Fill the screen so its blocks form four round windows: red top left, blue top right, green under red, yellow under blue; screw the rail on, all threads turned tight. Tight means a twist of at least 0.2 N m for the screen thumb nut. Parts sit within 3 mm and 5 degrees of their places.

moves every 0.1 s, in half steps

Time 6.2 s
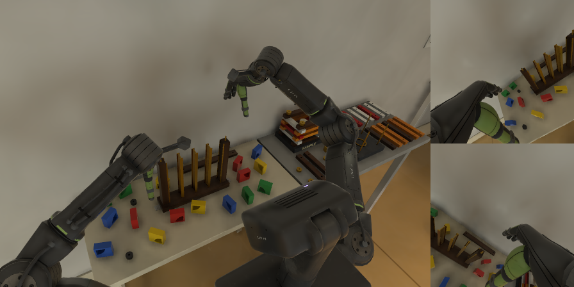C541 R525630457500600499450501587096t515488623i521606624m504606625r487607622l472604602e599623419 L461645384500600500549500413096t515512623i521394624m504394625r487393622l472396602e427626307

R502498498 L502498498
B504497500
B515489499
B527480498
B536474497
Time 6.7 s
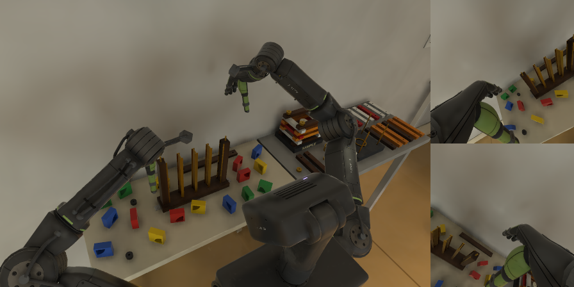C541 R527629465500600500450500587096t515488623i521606624m504606625r487607622l472604602e600623426 L462644392500600501549501413096t515512623i521394624m504394625r487393622l472396602e428626315

B538472497
B532476498
B521484499
hold
hold
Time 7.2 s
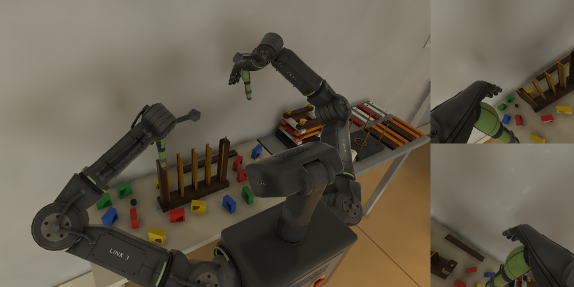C541 R530630483500600499451501587096t515488623i521606624m504606625r487607622l472604602e604623443 L465645410499600499548500412096t515512623i521394624m504394625r487393622l472396602e430626333

hold
hold
hold
hold
hold
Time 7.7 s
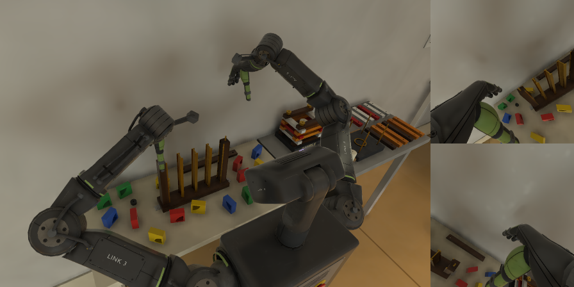C541 R529630483500600499451501587096t515488623i521606624m504606625r487607622l472604602e603623443 L464645410500600500548500413096t515512623i521394624m504394625r487393622l472396602e430626333

hold
hold
hold
hold
R498500500498500502500
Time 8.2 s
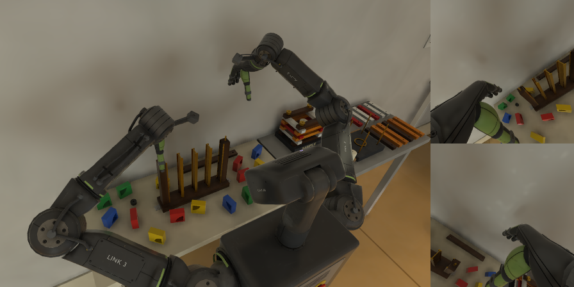C541 R529630482500600499451501587096t515488623i521606624m504606625r487607622l472604602e603623443 L464645409500600500548500413096t515512623i521394624m504394625r487393622l472396602e430626333

R493502495497500506500
R487502487493498513500
R480502482489498517500e510504501
R474504478486498523500e514502501
R469502471480498528500e514510503
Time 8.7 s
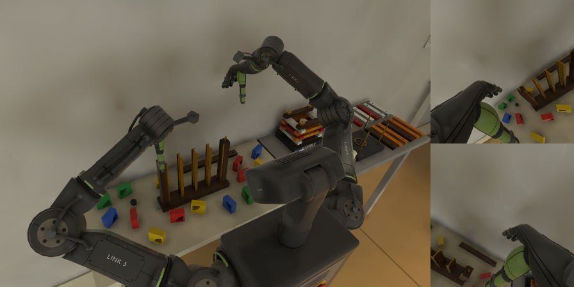C541 R523631477484598489450501586096t515488623i521606624m504606625r487607622l472604602e605624443 L464645409500600500548500412096t515512623i521394624m504394625r487393622l472396602e430626333

R467500465475498532500e516514505
R462496457467500539500e520514504
R461490451460502542500e524514502
R463482445454502544500e524518504
R467472441446504547500e528520503
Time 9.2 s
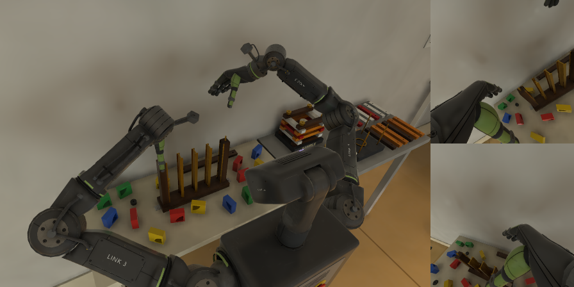C541 R511627463449575457448513584096t515488623i521606624m504606625r487607622l472604602e611628444 L464645409500600500548500412096t515512623i521394624m504394625r487393622l472396602e430626333

R473462440436506548500e532522501
R479452444426508549500e532524501
R488442451418508548500e532524501
R499432462408508546500e534524499
R510428477399510543500e538526497
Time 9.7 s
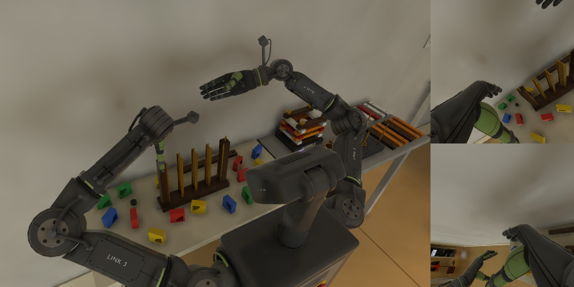C541 R506609450426499433441548565096t515488623i521606624m504606625r487607622l472604602e620634444 L464645409500600500548500413096t515512623i521394624m504394625r487393622l472396602e430626333

R520428494393510540500e536528497
R530432515387508538500e538528495
R538444539381508535500e537528493
R543462558376508531500e537526491
R547484572372508530500e537524489
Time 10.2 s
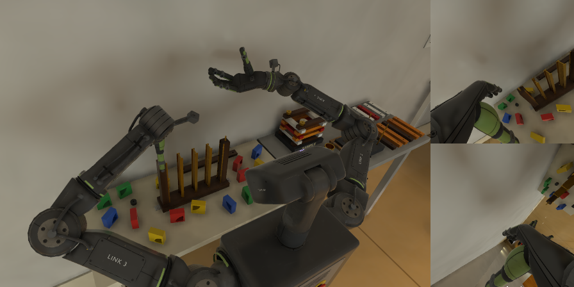C541 R516592462436424491424564501096t515488623i521606624m504606625r487607622l472604602e631641442 L465645409500600500548500412096t515512623i521394624m504394625r487393622l472396602e430626333

R550510584370508530500e537524487
R552540588370508528500
R552566586370510526500
R551590576372512526500
R550612560376514523500
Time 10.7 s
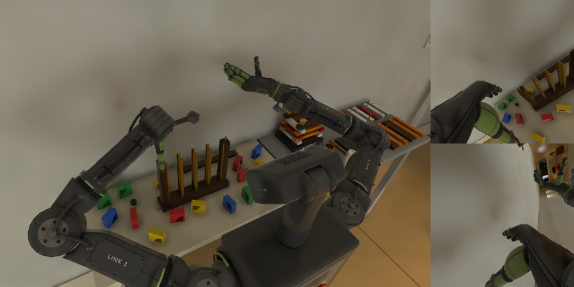C541 R531612489459459581409509459096t515488623i521606624m504606625r487607622l472604602e641647437 L465645409500600500548500413096t515512623i521394624m504394625r487393622l472396602e430626333

R550630542379516521500
R550638520383520519500
R550642498389522516500
R548640478395524514500
R547632462400526509500
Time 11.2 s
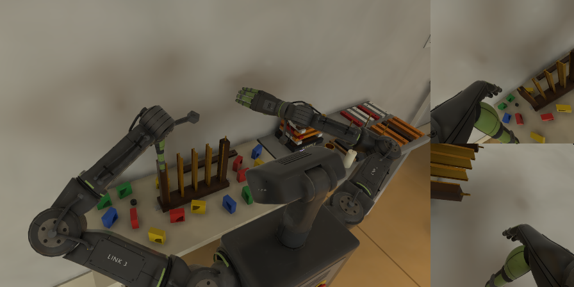C541 R546654490477551583407464496096t515488623i521606624m504606625r487607622l472604602e650653431 L465645409500600500548500413096t515512623i521394624m504394625r487393622l472396602e430626333

R545620448410526504500
R543610438418526501500
R542594432426526499500
R540580430433524496500
R536566432443522493500
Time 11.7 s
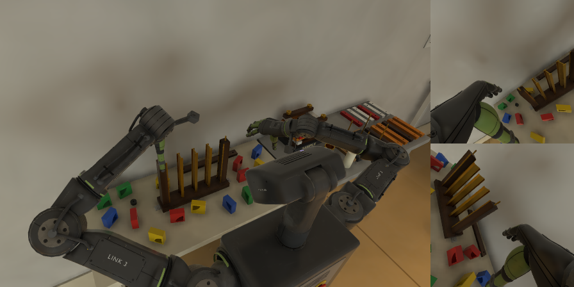C541 R558683470492594532412478542096t515488623i521606624m504606625r487607622l472604602e656656426 L465645409500600500548500413096t515512623i521394624m504394625r487393622l472396602e430626333

R530552437451518492500
R525540446459516494500
R522530456467514495500
R517520464477510494500
R510510475486506495500
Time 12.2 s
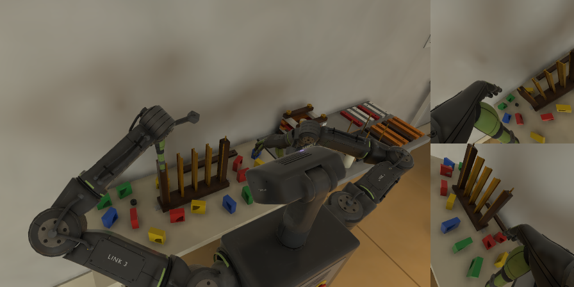C541 R565693456500600502418499557096t515488623i521606624m504606625r487607622l472604602e658657423 L465645409500600500548500413096t515512623i521394624m504394625r487393622l472396602e430626333

R505504488492502499500
hold
hold
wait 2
R500496498
R500494498
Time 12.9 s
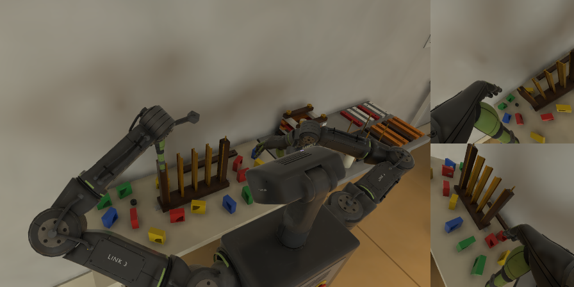C541 R565693456500600500418500558096t515488623i521606624m504606625r487607622l472604602e658657422 L465645409500600500548500413096t515512623i521394624m504394625r487393622l472396602e430626333

hold
hold
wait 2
Li501500500r500507501l500501500
Li502500500m501500500r500533498l502518507
Lm502500500r502561474l505549500
